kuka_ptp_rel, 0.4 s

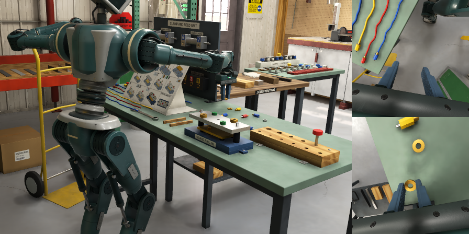R joints 78 35 -78 57 -102 89 129, 598 -310 44, 0 -2 -100, -95 31 -1, 24. L joints 101 108 -81 139 -77 106 -58, 228 392 181, 0 0 -100, -100 0 0, 50. Torso joints 419. Base. Camera -1181 -1243 506, 79 55 -28, 58 -81 3

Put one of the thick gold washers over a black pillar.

R: PTP_REL {A1 -1.25, A2 16.81, A3 1.86, A4 19.86, A5 2.30, A6 2.58, A7 2.84}
R: GRIP(0.0)
L: PTP_REL {A1 -0.03, A2 0.00, A3 -0.05, A4 -0.08, A5 -0.05, A6 -0.04, A7 -0.09}
